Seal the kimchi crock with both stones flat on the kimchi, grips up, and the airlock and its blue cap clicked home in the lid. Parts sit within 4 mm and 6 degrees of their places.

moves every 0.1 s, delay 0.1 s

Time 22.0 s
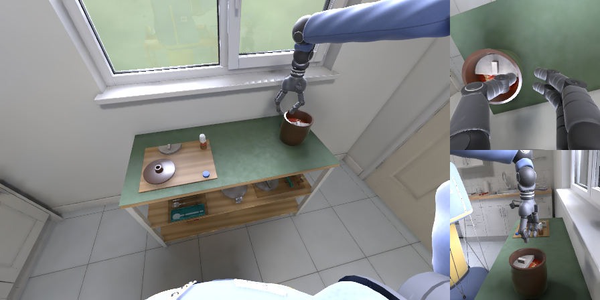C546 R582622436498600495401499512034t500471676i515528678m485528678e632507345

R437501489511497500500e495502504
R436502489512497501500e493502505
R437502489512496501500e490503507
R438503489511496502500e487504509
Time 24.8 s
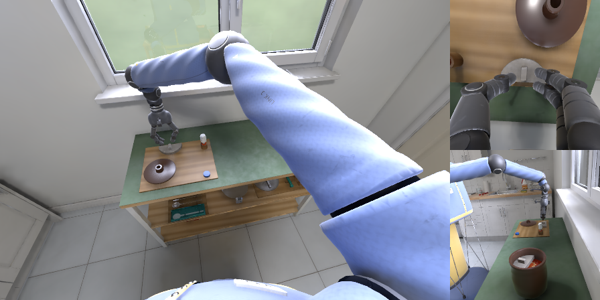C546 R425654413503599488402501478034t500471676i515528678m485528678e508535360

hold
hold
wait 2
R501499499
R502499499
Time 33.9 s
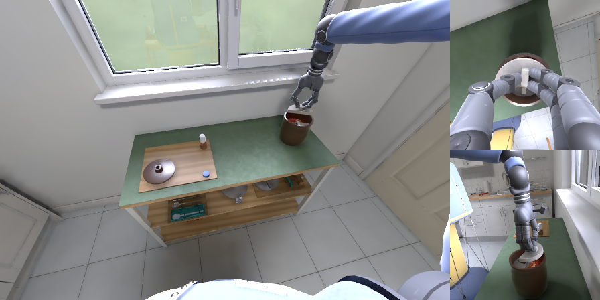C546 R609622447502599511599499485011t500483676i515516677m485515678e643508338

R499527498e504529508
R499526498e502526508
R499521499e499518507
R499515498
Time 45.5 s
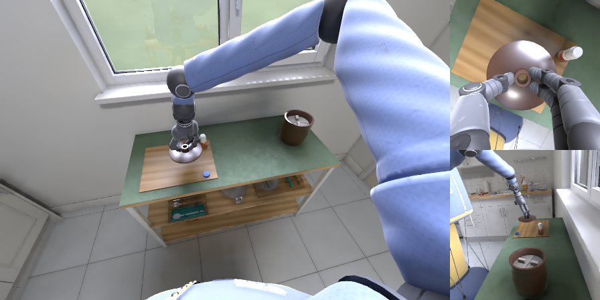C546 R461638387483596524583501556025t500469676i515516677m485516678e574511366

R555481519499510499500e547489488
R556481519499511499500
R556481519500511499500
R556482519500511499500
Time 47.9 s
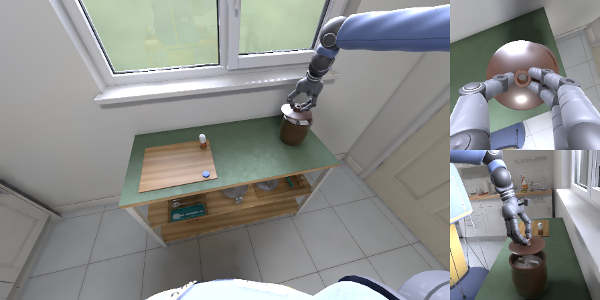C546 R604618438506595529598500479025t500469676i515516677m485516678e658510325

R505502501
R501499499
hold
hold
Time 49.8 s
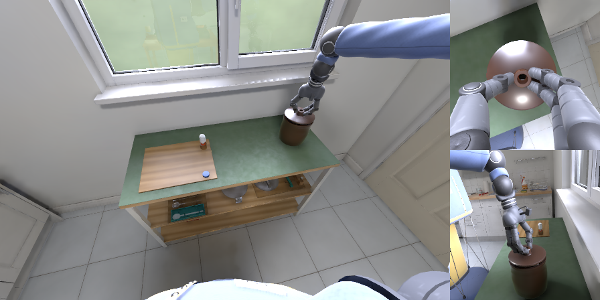C546 R609625439509596527597497477025t500469676i515516677m485516678e657513327

R499498498
R499500498500499500500
R499501498
R499501499
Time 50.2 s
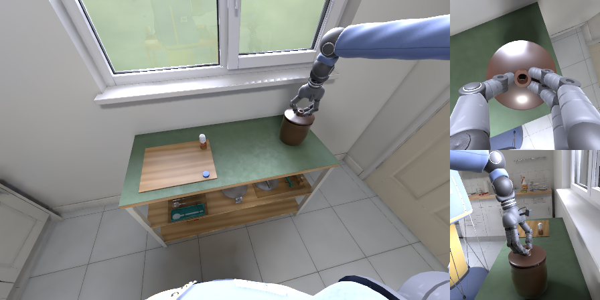C546 R609626439509596527598497478025t500469676i515516677m485516678e657513327

R499503499
R499504498
hold
R499498498
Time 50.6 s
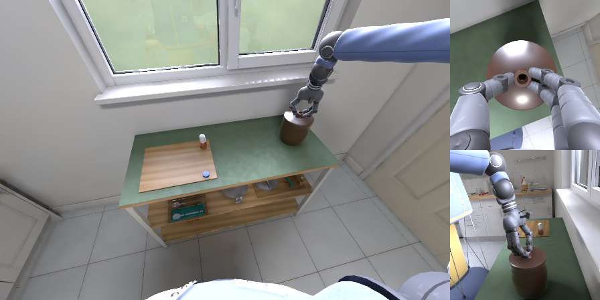C546 R609629439509596527598497478025t500469676i515516676m485516678e657515328

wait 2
Rt500513497i500491497m500489496
Rt500499500i500499500m500499500
R499497499t500499500i500501500m500501500
Rt500498500i500503500m500503500
Rt500497500i500504500m500504500
Rt500496500i500510500m500509500
Ri500510501m500512500
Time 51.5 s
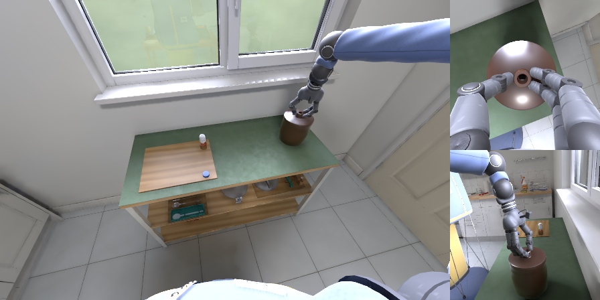C546 R609628439509596527598497478032t500465676i515519677m485519678e657515328

Rt500501500i500508501m500509500
R499496499t500498500i500508501m500509500
R499488499t500501500
R493480498
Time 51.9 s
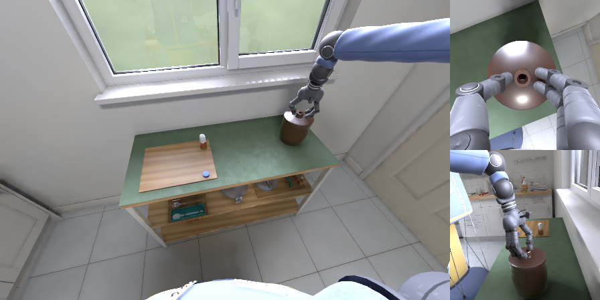C546 R609628439509596527598497478045t500463676i515530678m485531678e657515328

R479478496500499500500i500502500e491488504
R463482493500497500500
R449486491501495500500
R441492489501493501500
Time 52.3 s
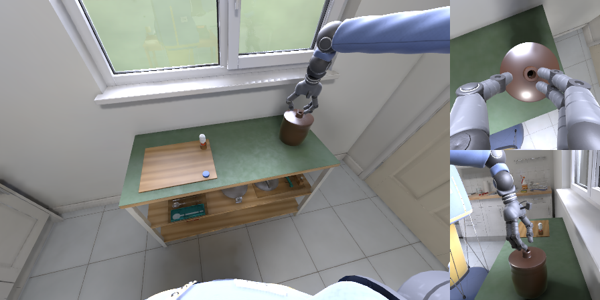C546 R601620438508596528598498480048t500464676i515534678m485534678e654510329

R438495489501492501500
R438497489502492501500e479495516
R437498489502491501500
R436500488502490501500
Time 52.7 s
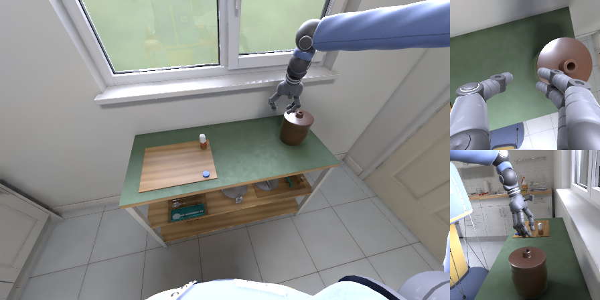C546 R575619434504595531600499490048t500464676i515534678m485534678e646507335

R437502488501490501500
R437502490501489501500e473500519
R437504489501489501500e469499520
R437505489500489501500e466501521
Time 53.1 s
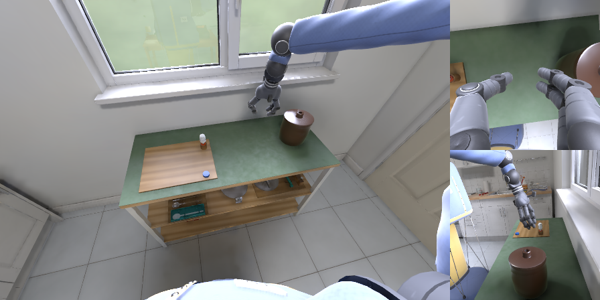C546 R549620430499594533600499505048t500464676i515534678m485534678e635506343

R437506489500489500500
R438507489500489500500
R438509489500490501500
R438511489500490501500e461507519
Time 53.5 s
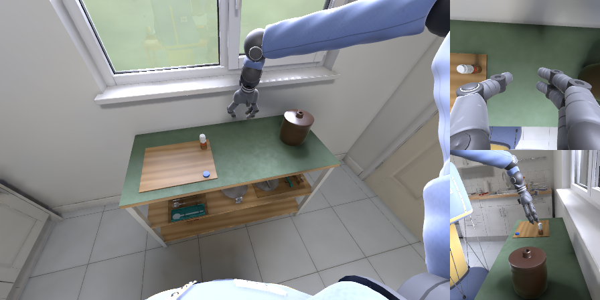C546 R523623426494594532598499521048t500464676i515534678m485534678e619505352

R439512490500490501500
R438514489501491501500
R440517489501493501500
R444521490501493501500
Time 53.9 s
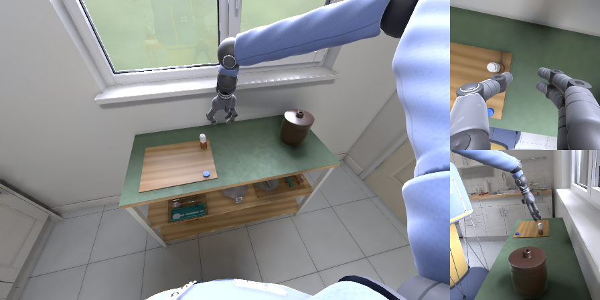C546 R496628421489594531594500535048t500464676i515534678m485534678e601508360

R451525491501494501500e462517514
R462525493501496501500e468516511
R477522495501498500500e480516508
R489516498e491517506
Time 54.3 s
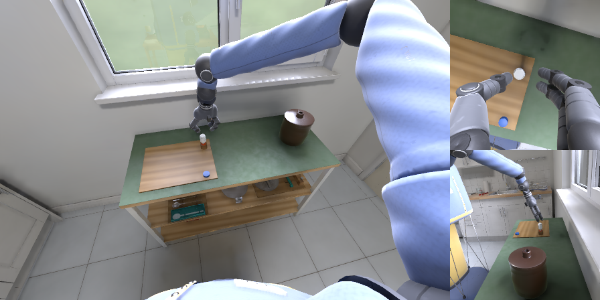C546 R476639418486594531591500542048t500464676i515534678m485534678e585514365

R497508499e499510503
hold
hold
hold
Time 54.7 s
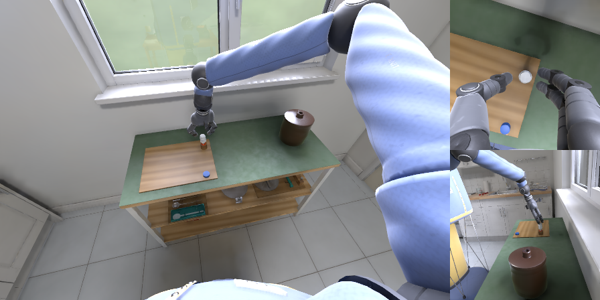C546 R474644418485594531590500543048t500464676i515534678m485534678e582518367

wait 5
R500499499
hold
hold
hold
R498507499m500499500
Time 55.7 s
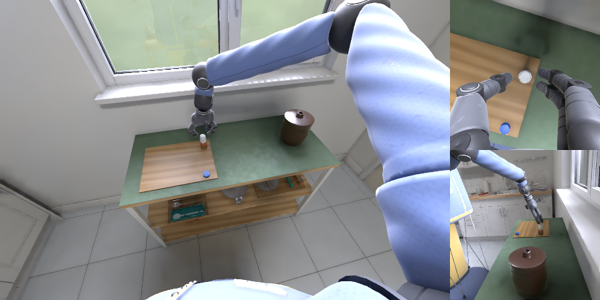C546 R474644418485594531590500543048t500464676i515534678m485534678e582518367

R498516500t500507499i500495499m500494499
R499522500t500503500i500497500m500497500
R499523499t500507499i500494499m500494499
R499518499t500516496i500487497m500487497
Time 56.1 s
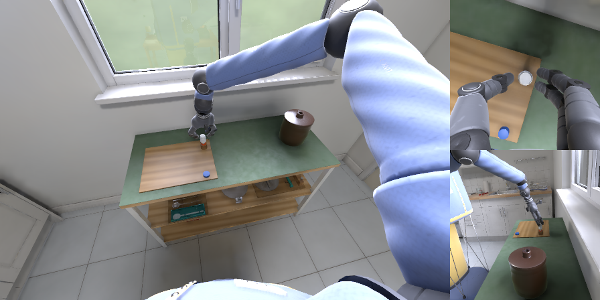C546 R474650418486594531590500543041t500468676i515531678m485531678e581522368

R499511499t500499500i500501500m500501500
R500505499
R500502498t500490503i500507502m500508502
Rt500496501i500503501m500503501
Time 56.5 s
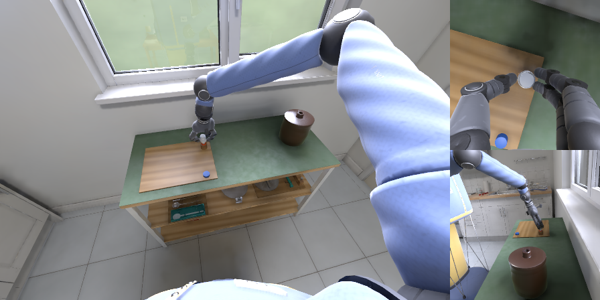C546 R474656418485594531590500543035t500471675i515528677m485528677e581526369

Rt500499500
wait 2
Rt500505500i500495500m500495500
Rt500504500
Rt500504500i500495500m500495500
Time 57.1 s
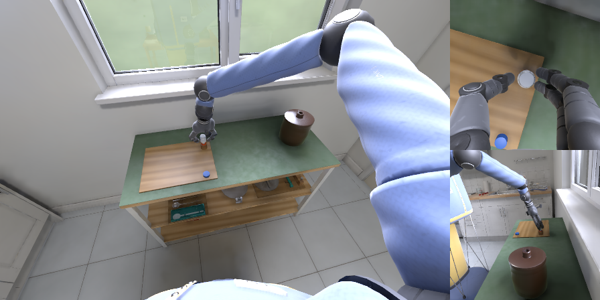C546 R474656418485594531590500543037t500470676i515529678m485529678e581526369

Rt500504500i500495500m500495500
Rt500504500i500495500m500495500
Rt500504500i500495500m500495500
Rt500504500i500495500m500495500
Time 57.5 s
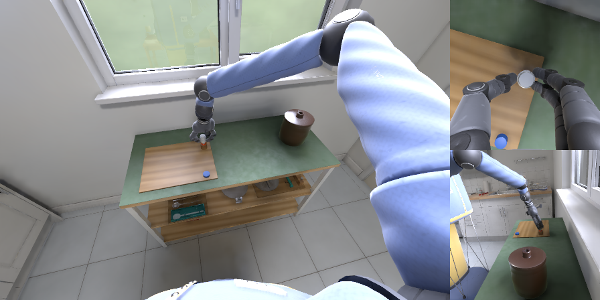C546 R474656418485594531590500543027t500474676i515523678m485523678e581526369

Rt500499500i500499500m500494500
Rt500505498i500495498m500496498
Rt500517494i500487495m500489495
Rt500522491i500485494m500486494
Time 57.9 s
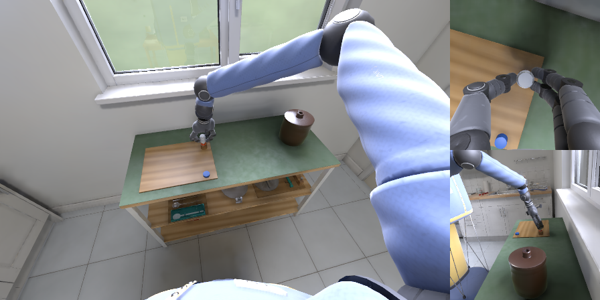C546 R474656418485594531590500543024t500475676i515521678m485520678e581526369

Rt500520492
Ri500485495m500485495
Rt500519492i500484494
Rt500520492m500484494
hold
R499498499t500521492i500483494
Ri500482493m500483493
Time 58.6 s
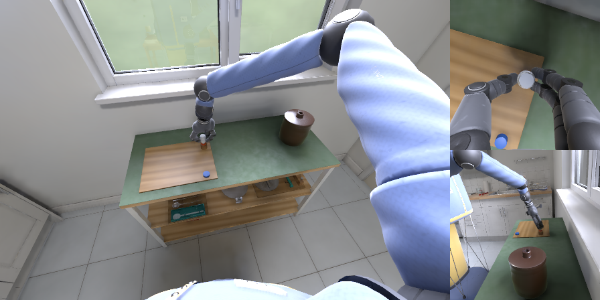C546 R474656418485594531590500543021t500477676i515521678m485520678e581526369

R499496499t500522491
R499491499i500481493m500482493
R500483499t500523490
R502475499500501500500
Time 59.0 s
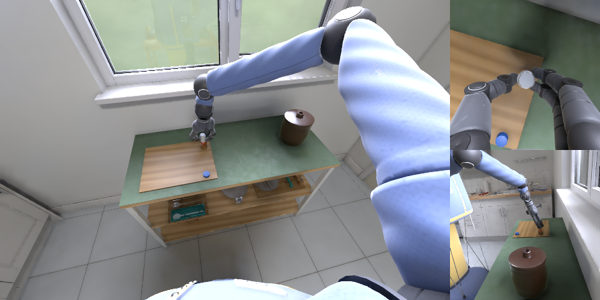C546 R474654418485594531590500543021t500477676i515521678m485520678e581525368

R511467501500502500500t500524490i500480493m500481493
R526460504500503500500i500480492m500481492
R540461505499505500500e535476487
R549464507499506500500t500526488i500478491m500479491e540477484
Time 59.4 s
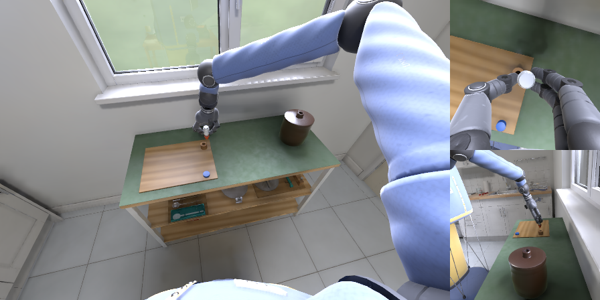C546 R482640419486594532592500539021t500477676i515521678m485520678e588517366

R554468508499507499500t500527488
R555472509499508499500
R556474509499509499500
R557476508499509499500
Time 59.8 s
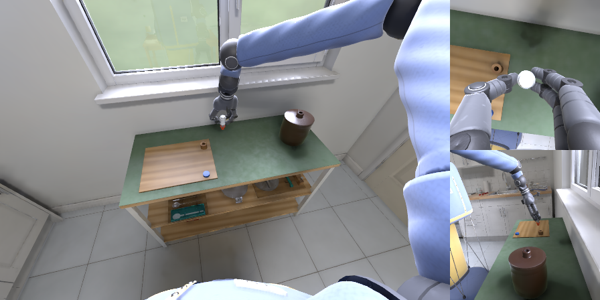C546 R504627423490594532596501529021t500477676i515521678m485520678e605508358

R558477508500510499500e539491480
R558479508500511499500e537492480
R558479509500511499500e535494480
R558481509499510499500e534496479
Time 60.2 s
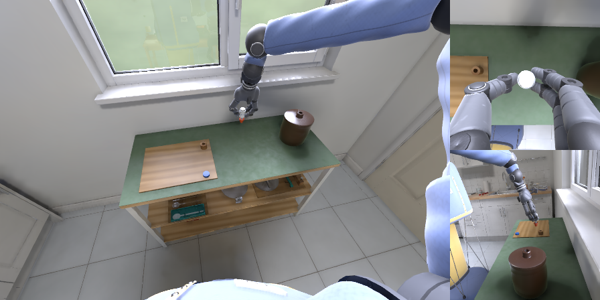C546 R529618427495594533599500515021t500477676i515521678m485520678e622504350

R559482509500510499500e533498479
R559484508500511499500e531499479
R560484509500511499500e530500479
R560485509500510499500e529502479
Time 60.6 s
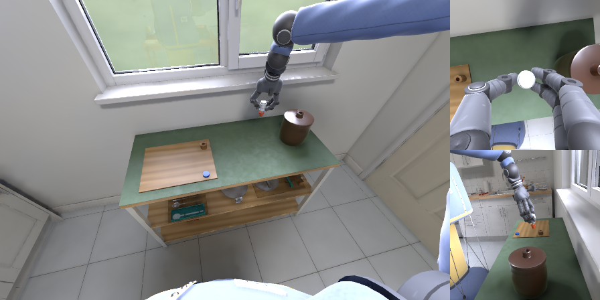C546 R555611431500594533600500499021t500477676i515521678m485520678e637502340

R560486509501509499500e529503479
R561489508501509499500e527504480
R560491508501508499500e525506481
R559493509501507499500e523508482
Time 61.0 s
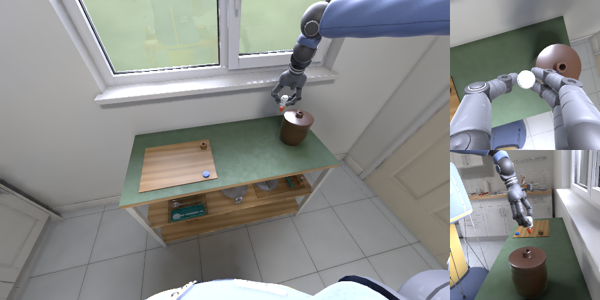C546 R581607435504594533599500486021t500477676i515521678m485520678e649503331

R556497508501506499500e521510484
R549502507501504499500e518511487
R536507505500503499500e513510491
R519510502
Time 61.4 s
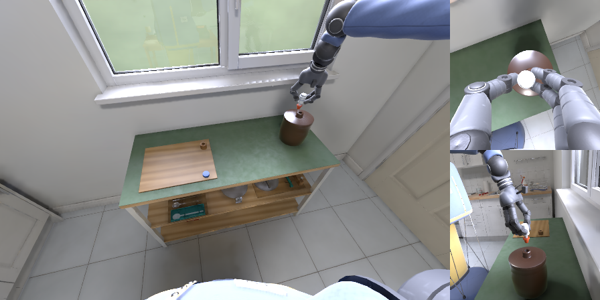C546 R604607439507594534598500479021t500477676i515521678m485520678e658505323

R506509500
hold
R499499499501500500500
hold
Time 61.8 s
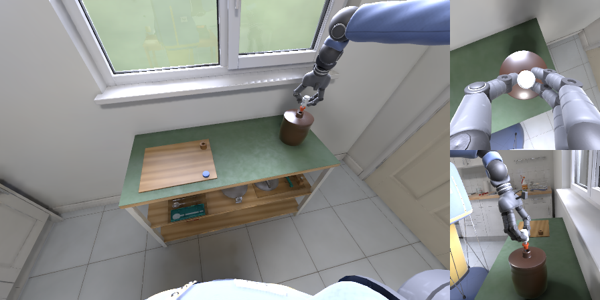C546 R607610439508594533598499478021t500477676i515521678m485520678e660508322

hold
hold
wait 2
R498497499
hold
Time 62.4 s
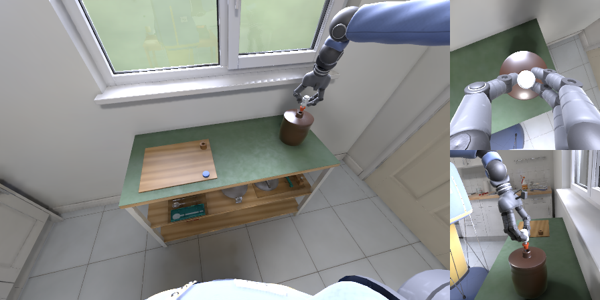C546 R607610439508594534598500478021t500477676i515521678m485520678e660508322

hold
hold
R498501499499500500500
R497504499497501499500
R497506499
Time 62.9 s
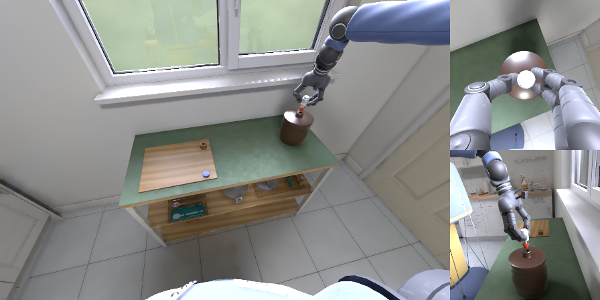C546 R607610439508594533598500478021t500477676i515521678m485520678e659508322

R498506500
R500507499
R500508498
R499509498
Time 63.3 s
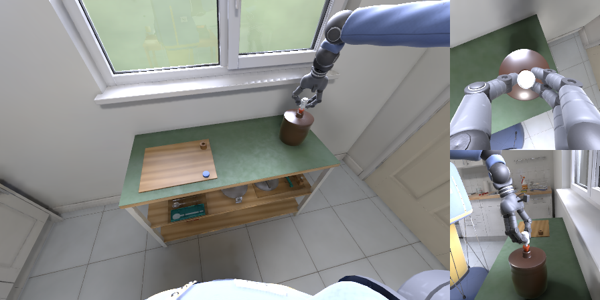C546 R607614440509595531597498477021t500477676i515521678m485520678e658509324

R499509499
hold
hold
R499500499
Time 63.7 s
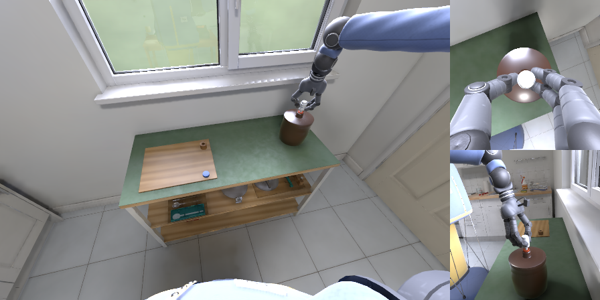C546 R607617440509595531597498477020t500477676i515521678m485520677e658510325

hold
R499501499
R499504499
R499508500
R499511500
R500514501
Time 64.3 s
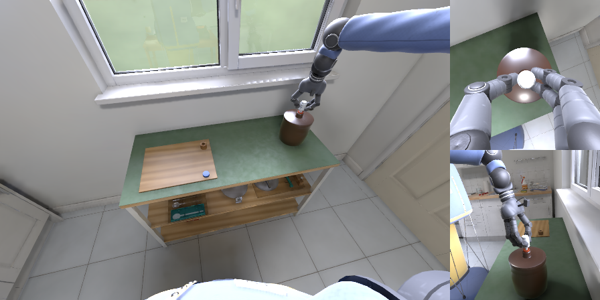C546 R607618440509594532597498477020t500478675i515521677m485520677e658511326

R500515501
R500512500
R500507499
R500501498
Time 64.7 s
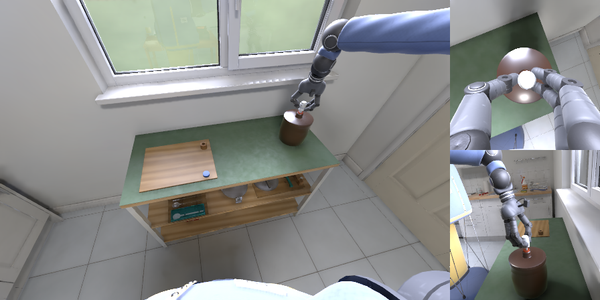C546 R607618441509594532597498477020t500478675i515521677m485520677e658512327

R499497498
R499494498e500497499
hold
R498494498
